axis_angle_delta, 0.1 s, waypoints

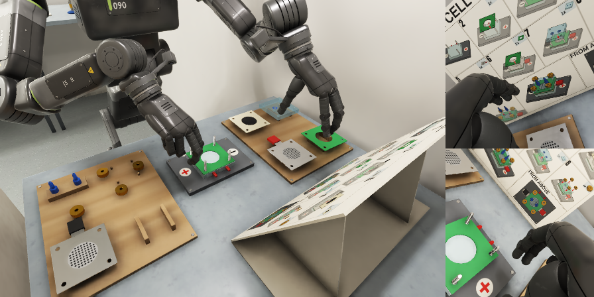R 496 -78 80, 3 3 -100, 92 38 4, 47, tips 15 14 124, 24 76 125, 6 76 125, -10 40 66, -22 39 60. L 607 170 144, 0 0 -100, -98 -20 0, 96, tips 15 12 123, 21 -106 124, 4 -106 125, -13 -107 122, -28 -104 102. Base. Camera 889 -249 446, -63 45 -64, 56 83 3

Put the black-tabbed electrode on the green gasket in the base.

right position: 0.3 -2.4 0.0; rotation: 0.00 0.01 1.00 6.5; gripper: 4.0; thumb: 0.1 0.6 0.0; index: 0.0 -0.5 0.0; middle: 0.0 -0.5 0.0; ring: 0.0 0.1 -0.2; little: 0.1 0.0 -0.2
left position: 0.0 0.0 0.0; rotation: 0.29 -0.38 -0.88 0.1; thumb: 0.0 0.0 0.0
base: 0.0 0.0 0.0
